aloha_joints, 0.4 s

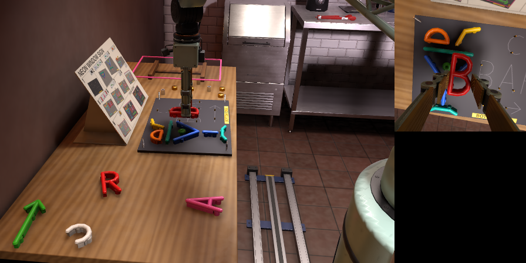R joints 13 65 76 1 41 -64, 934 -214 105, -3 1 -100, 76 -64 -3, 54. Torso joints 319. Base. Camera -88 520 694, 70 -53 -48, -60 -80 2
[0.235, 1.137, 1.320, 0.010, 0.719, -1.112, 0.31, 0.319, 0.000, 0.000, 0.000]

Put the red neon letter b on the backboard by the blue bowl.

[0.275, 1.246, 1.090, -0.003, 0.807, -1.155, 0.25, 0.319, 0.000, 0.000, 0.000]
